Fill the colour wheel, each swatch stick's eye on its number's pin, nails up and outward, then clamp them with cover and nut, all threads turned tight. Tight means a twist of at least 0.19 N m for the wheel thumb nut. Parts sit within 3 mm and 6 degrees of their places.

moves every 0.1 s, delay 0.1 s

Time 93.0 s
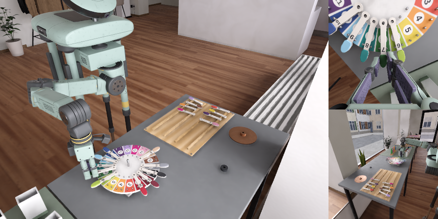C534 R436656385500600500535500406016e376613450

R500504501500501500500
R500503500500501500510
R500502500500500500506
R500501500
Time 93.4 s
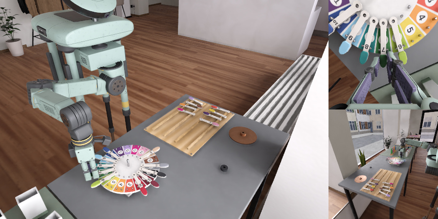C534 R436658385500600500534500406017e375614450

hold
hold
hold
R500499500
R500497500
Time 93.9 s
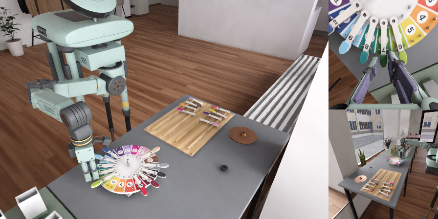C534 R436658385500600500535500406023e375614450

R500493500
R501489500
R505485503
R510482506500501500500
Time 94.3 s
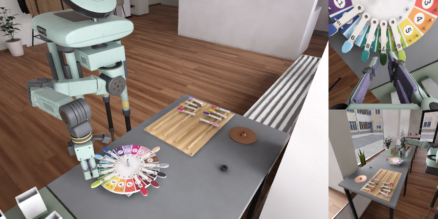C534 R436655386500600500535500406023e376613450

R518480512500503500500
R527481518500504500500
R536486524500507501500
R544491529500509500500
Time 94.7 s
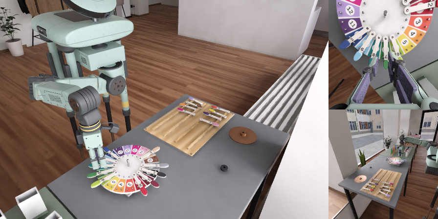C534 R447646393500600500529500404023e380607449

R550497533500511500500
R554502536500512500500
R555504537501512500500
R556505538501513499500
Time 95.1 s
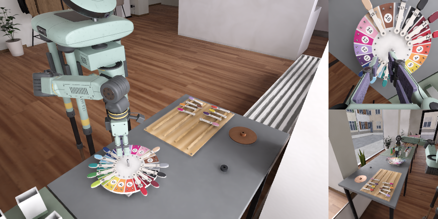C534 R466646405499600499515499401023e386603447

R555505537501513499500e532497485
R555504536500513499500e536501483
R557504537500513499500e541499484
R556504537500514500500e545504483
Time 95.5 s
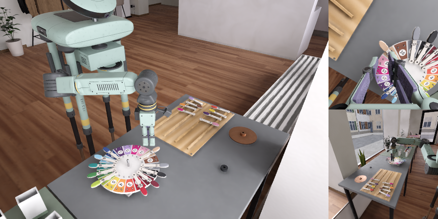C534 R489648420500600500496500400023e399601441

R555505537500513500500e548504485
R556505537500513499500e551502489
R557504538500513499500e555506490
R556504537500513499500e556506494
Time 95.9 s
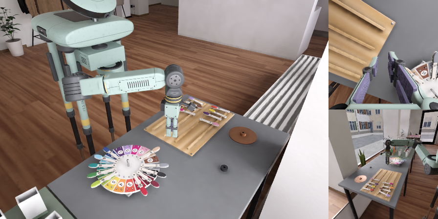C534 R512650436499600500478499402023e419601435

R555505536500513499500
R556505538500514499500
R556504537500513499500e558501509
R556505537500513499500e560511510
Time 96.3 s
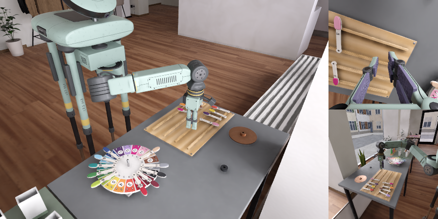C534 R537652453499600500458500409023e449601436

R552508534500512499500e556513512
R546509530500510499500
R539512526500507499500
R532514520500504499500
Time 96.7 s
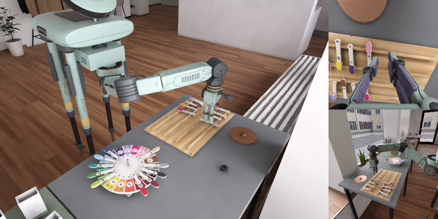C534 R555655465499600500446500416023e466605441

R520514512500502499500
R513512508
R506509503
R502505501
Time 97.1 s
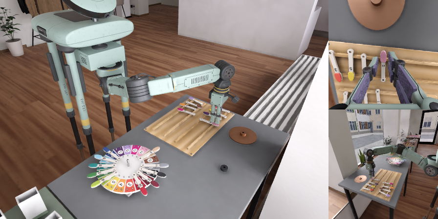C534 R563660470500600500444500417023e476607445

R500502499500501500500
hold
R500500500500500500500
hold
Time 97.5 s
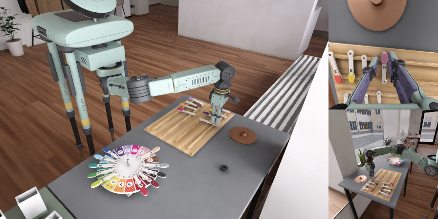C534 R563661470500600500444500417023e477608445

hold
R499501499
R499503499
R498506499
R498508499
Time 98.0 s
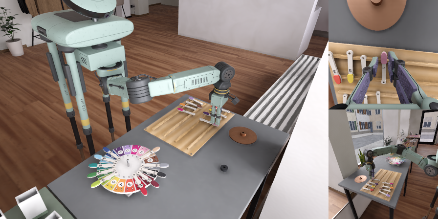C534 R563662470500600500444500417023e476608445

R499508499
R500508500
R500506500
R500504500
